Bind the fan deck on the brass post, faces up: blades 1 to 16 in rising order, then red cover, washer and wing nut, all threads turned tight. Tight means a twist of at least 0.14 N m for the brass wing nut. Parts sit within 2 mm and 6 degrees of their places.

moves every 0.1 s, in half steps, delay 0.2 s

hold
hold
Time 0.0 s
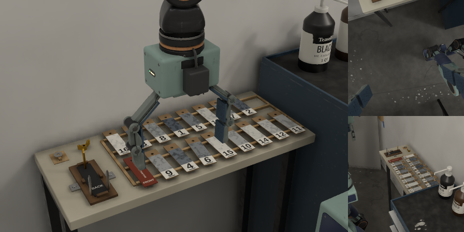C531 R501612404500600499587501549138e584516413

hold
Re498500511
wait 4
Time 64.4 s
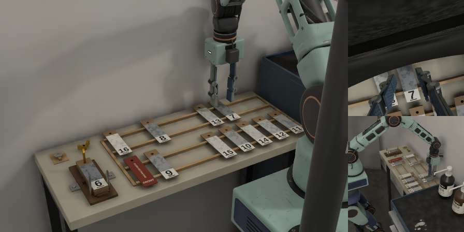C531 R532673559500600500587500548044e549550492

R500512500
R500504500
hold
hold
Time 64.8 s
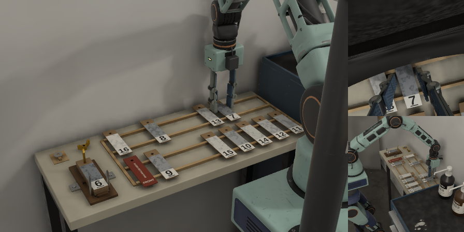C531 R532677559500600500588500548044e549552493

R500500500500500500482
hold
hold
hold
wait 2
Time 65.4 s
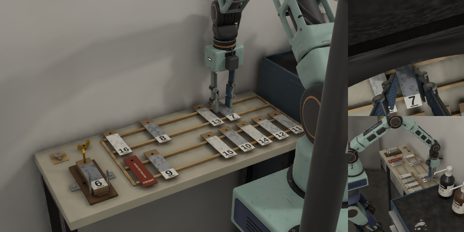C531 R532677559500600500588500548035e549552493

R498490499
R495470496
R482456481
R460450460
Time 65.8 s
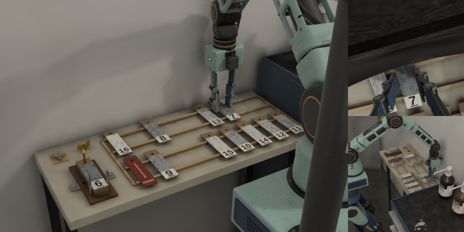C531 R531675559500600500588500548035e549550491

R439460442
R428474430
R424486426
R421490423
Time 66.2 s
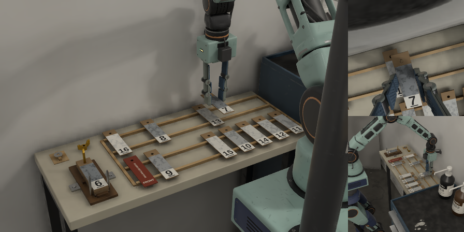C531 R520666548500600501587499548035e544541482

R424490423
R425490425
R422490425
R424490426
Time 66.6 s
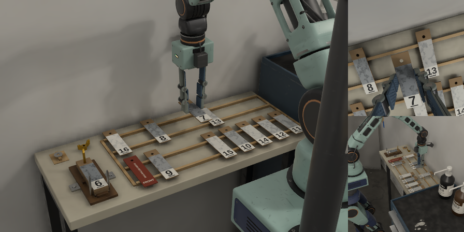C531 R505664533500600501588499548035e537536473

R422490425
R425490425
R422490425
R424490426
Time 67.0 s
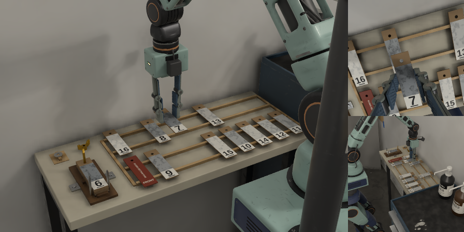C531 R488662516500600500588500548035e530534464

R424490426
R422490425
R422492425
R421494426
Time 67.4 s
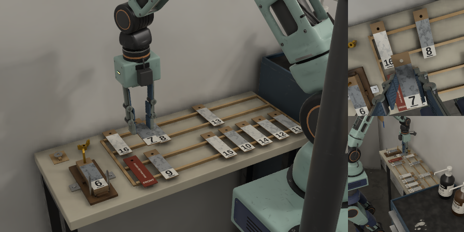C531 R471659500500600500588500548035e523533456

R420496431
R422502438
R437508451
R455510466500502503500
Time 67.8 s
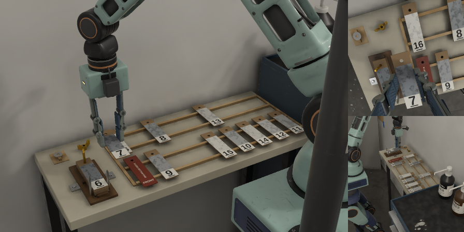C531 R452658482501600500587499548035e515537450

R478508483
R491504495
hold
hold
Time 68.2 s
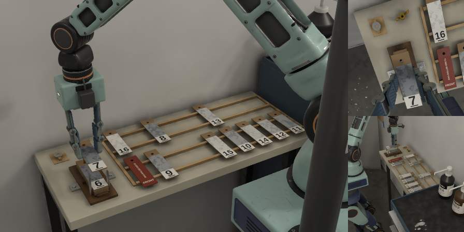C531 R446660478500600500588500548035e511539448

hold
R500502500
R500504500
R500508500500498500500
R500510500
